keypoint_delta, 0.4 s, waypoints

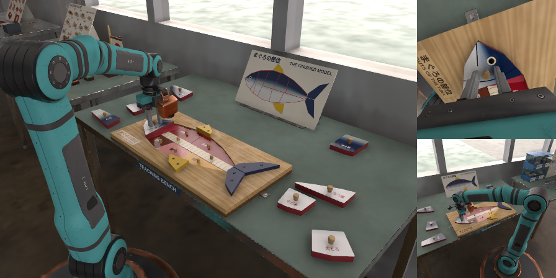R -223 610 1216, 0 100 0, 77 0 64, 32. Base. Camera 663, -1 49 87, 100 3 0

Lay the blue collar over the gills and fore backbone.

R494477503500501501500501501 B499500500
